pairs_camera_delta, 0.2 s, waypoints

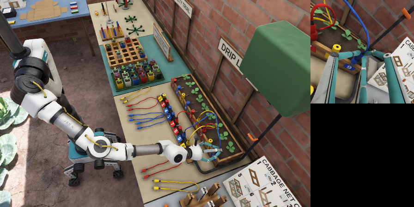R 357 263 1077, 90 3 44, 31 65 -69, 9, tips 0 -12 199, 8 7 198, -4 9 196. Base. Camera 1156, -1 -62 -79

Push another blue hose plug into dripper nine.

position x=-2 y=+17 z=+16 rotation rx=-0.2 ry=-0.4 rz=+0.5 grip=+11 thumb thumb_x=+0 thumb_y=+25 thumb_z=-10 index index_x=-26 index_y=-17 index_z=-14 middle middle_x=+20 middle_y=-18 middle_z=-12 | base forward=+0 left=+0 turn_left=+0.0
